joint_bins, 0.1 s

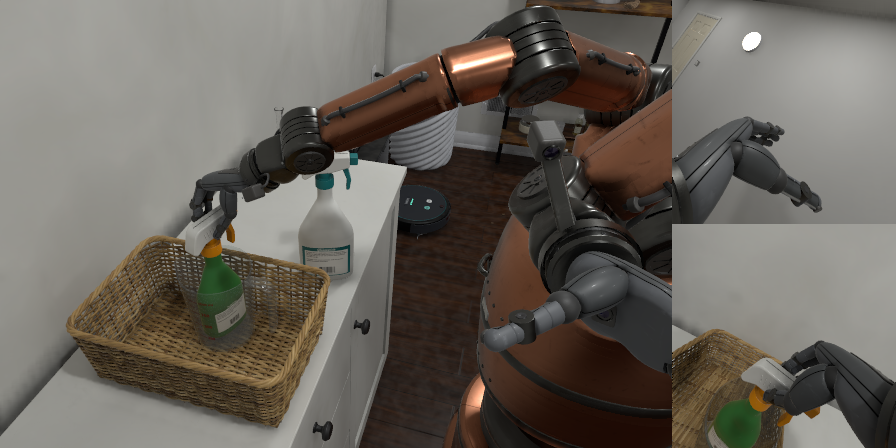R joints -62 79 -52 69 15 13 53, 621 200 235, 25 27 -93, 96 -21 20, 18, tips 12 21 105, 15 53 105, 4 51 105, -11 49 102. L joints 17 -21 -23 146 43 -90 39, 165 570 513, 49 87 5, 86 -47 -20, 81, tips 13 10 103, 18 -89 104, 3 -89 105, -11 -90 102. Torso joints 173. Camera 230 767 735, 25 -76 -60, -95 -30 -1

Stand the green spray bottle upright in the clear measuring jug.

129 129 129 128 128 126 128 11 128 128 128 128 128 128 128 128 128 128 128 128 128 128 128 128 128 128 128 255 128 128 128 128 128 128 128 128 128 128 128 128 128
